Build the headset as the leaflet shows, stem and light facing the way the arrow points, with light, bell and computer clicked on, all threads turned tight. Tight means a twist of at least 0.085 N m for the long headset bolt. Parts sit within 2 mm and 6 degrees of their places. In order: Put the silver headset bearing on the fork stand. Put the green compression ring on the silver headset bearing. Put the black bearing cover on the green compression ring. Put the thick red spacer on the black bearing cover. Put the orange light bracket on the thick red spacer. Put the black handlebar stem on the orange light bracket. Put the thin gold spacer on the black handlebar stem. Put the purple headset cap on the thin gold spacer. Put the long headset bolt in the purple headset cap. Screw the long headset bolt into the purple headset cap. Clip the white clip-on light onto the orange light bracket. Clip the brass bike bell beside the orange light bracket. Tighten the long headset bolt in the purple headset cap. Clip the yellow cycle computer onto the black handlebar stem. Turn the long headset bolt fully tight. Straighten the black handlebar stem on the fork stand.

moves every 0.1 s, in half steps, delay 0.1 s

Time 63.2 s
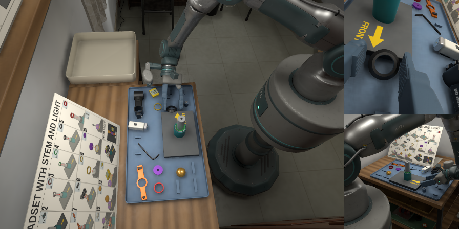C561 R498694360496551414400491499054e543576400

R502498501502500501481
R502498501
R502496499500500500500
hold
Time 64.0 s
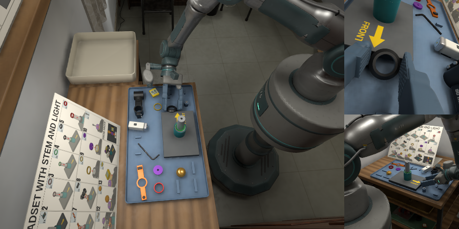C561 R498692360496551414400491499047e544574399

R502470499
R502480499
hold
hold
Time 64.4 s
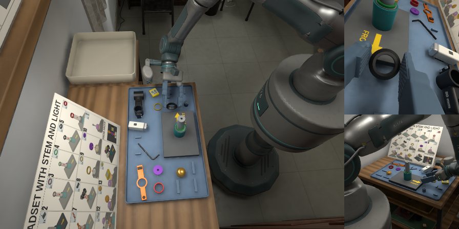C561 R498688360496551414400491499047e545570399

hold
R503482497502502501500
R504462495504502499500
R506434485513506500500
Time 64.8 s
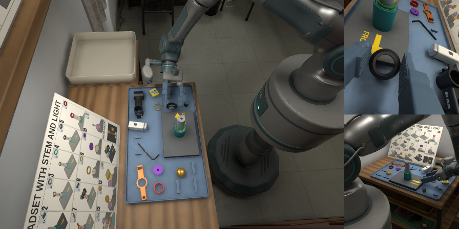C561 R498686360495552415400491500047e546567398

R509416474523510500500
R514408456531514501500
R517412440533516500500
R520422428535518499500
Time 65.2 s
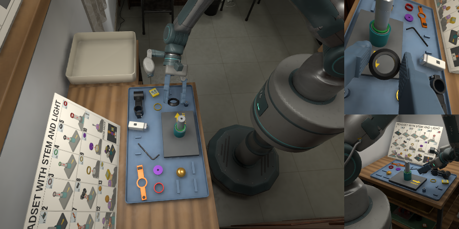C561 R500667351487568428401490508047e558541385

R521434422534518497500
R524454419528514497500
R524476424522510496500
R515502454512506498500
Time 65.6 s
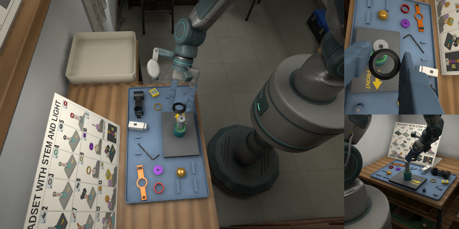C561 R504657337482581444402489517047e572525368

R505518482504502500500
R502518500500500500500
hold
hold
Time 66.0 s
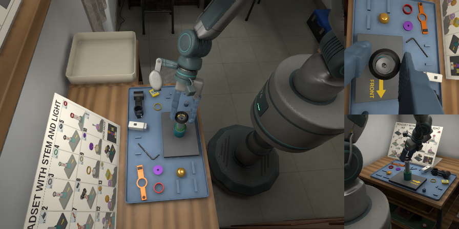C561 R505660332481583448402489518047e571526366

hold
R504506502
R504516502500498500500
R504516500500490500500
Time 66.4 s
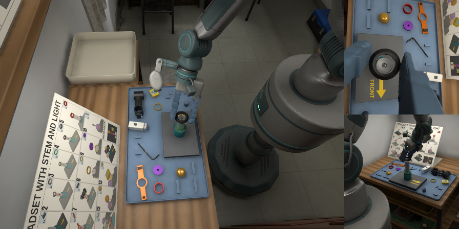C561 R505662332482583448402489517047e570527366

R504508498502484500500
R504504498502484500500
R504502498500486500500
R504502500498490500500
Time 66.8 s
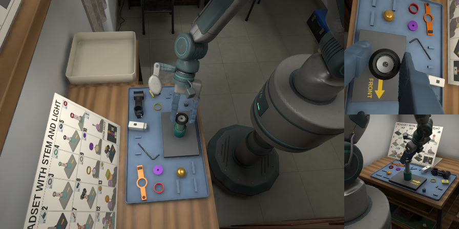C561 R505663332487584447401489507047e567529366

R504500500
hold
hold
R502508500
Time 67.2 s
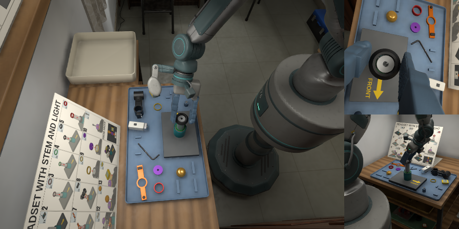C561 R505664332489584446401489505047e567530366

R502522500
R502538500
R502546500
R502548500
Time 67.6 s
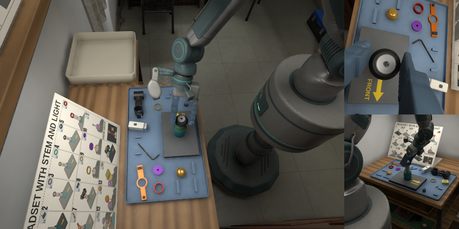C561 R505671332489584446401490504047e562534366

R502546502
R502534502
R502520500
R504508500
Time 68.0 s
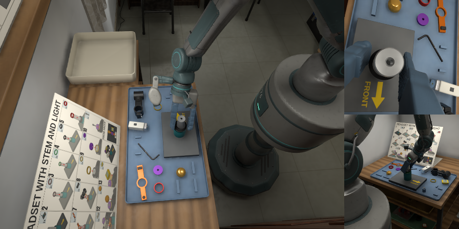C561 R505679332489583446401490504047e557540366

hold
hold
R502498502500500500510
R502498502500500500507
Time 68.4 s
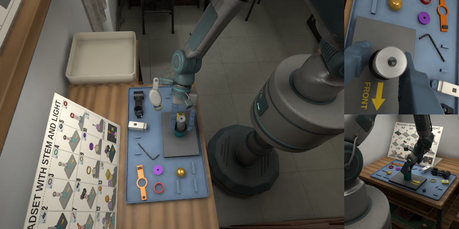C561 R506680332489584446401489504047e557540366

R502498500
hold
hold
R502496502
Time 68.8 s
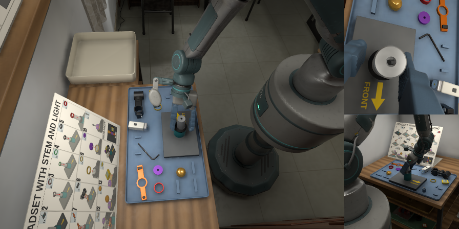C561 R505680332489584446401489505054e557540366

R500496502
hold
hold
hold
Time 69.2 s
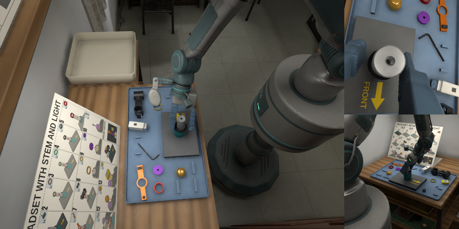C561 R505680332489584446401490504054e557540366

R503486512
R502472524
R501440516498498500500
R498412496494496500487
R492402465490494499500
